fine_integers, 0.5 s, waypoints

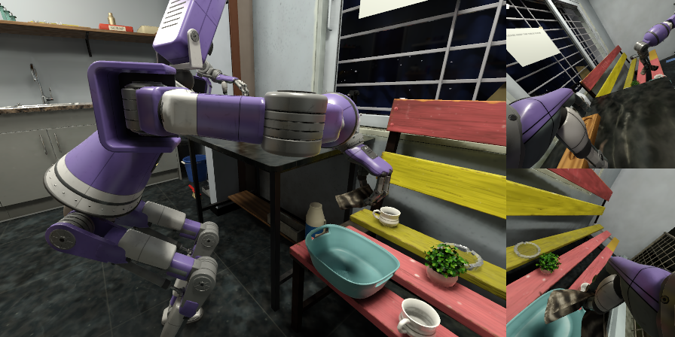R 624 -214 274, 1 0 -100, 60 -80 0, 0, tips 15 37 125, 22 51 126, 4 50 125, -12 47 122. L 318 465 503, 31 -15 -94, -85 40 -35, 88, tips 15 5 125, 21 -98 126, 4 -98 125, -12 -99 122. Base. Camera 272 -713 551, 9 94 -33, 99 -11 -3
62357,-21403,27385,29794,9944,89,0,1530,3715,12511,2181,5082,12584,372,5012,12540,-1234,4716,12204,31850,46474,50258,-15706,24648,-4419,8843,1478,519,12457,2061,-9841,12555,424,-9806,12539,-1237,-9898,12177,0,0,0

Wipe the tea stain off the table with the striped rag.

62390,-21389,39504,29797,9941,27,28,1897,6913,11037,1873,3100,11654,470,4133,12059,-1233,4787,12200,31845,46474,50263,-15706,24647,-4417,8894,1491,520,12457,2056,-9840,12557,430,-9889,12532,-1233,-9913,12175,-3,1,0
